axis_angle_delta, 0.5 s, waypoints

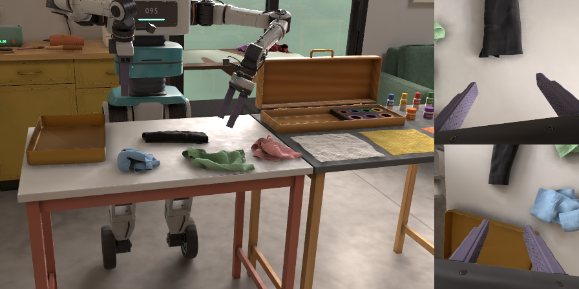R 517 -149 226, -26 0 -97, 97 -2 -26, 65. L 441 223 71, 1 -38 -93, -100 2 -2, 110. Base. Camera 2111 -300 618, -90 27 -35, 27 96 3

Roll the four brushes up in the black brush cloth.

right position: 0.0 0.0 0.0
left position: 2.2 -2.1 -0.1; rotation: 0.99 0.09 0.04 5.5; gripper: 10.7
base: 0.0 0.0 0.0
